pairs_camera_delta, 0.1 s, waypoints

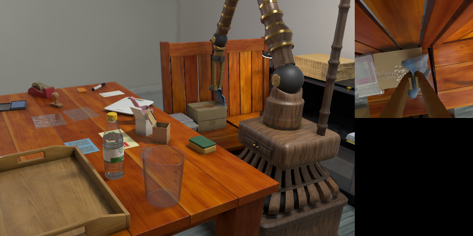R 262 -200 2328, -2 94 35, 91 -13 40, 3. Camera 1350, 3 -93 -36

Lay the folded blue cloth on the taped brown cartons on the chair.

position x=-48 y=+36 z=-10 rotation rx=-0.1 ry=+2.9 rz=+1.5 grip=+3
